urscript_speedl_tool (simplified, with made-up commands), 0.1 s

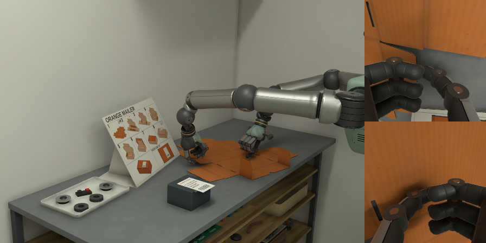R 323 708 1980, -34 90 -26, -71 -43 -56, 0, tips 0 5 142, 23 12 109, 0 11 109, -23 11 108. L 66 693 1865, 18 94 30, -77 33 -55, 0, tips 0 1 145, 23 -11 109, 0 -11 108, -23 -11 109. Base. Camera 721, 1 27 96, 100 -2 0

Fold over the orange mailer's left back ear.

right: speedl(in_tool([0.000, 0.000, 0.000, 0.00, 0.00, 0.00]), a=5)
right: rq_move(235)
right: set_thumb([0.000, -0.013, 0.002])
right: set_index([0.000, 0.000, 0.000])
right: set_middle([0.000, 0.000, 0.000])
right: set_ring([0.000, 0.000, 0.000])
left: speedl(in_tool([0.000, -0.025, 0.042, 0.00, 0.00, 0.00]), a=5)
left: rq_move(255)
left: set_thumb([0.000, 0.000, 0.000])
left: set_index([0.000, 0.000, 0.000])
left: set_middle([0.000, 0.000, 0.000])
left: set_ring([0.000, 0.000, 0.000])
set_base([0.000, 0.000, 0.00])
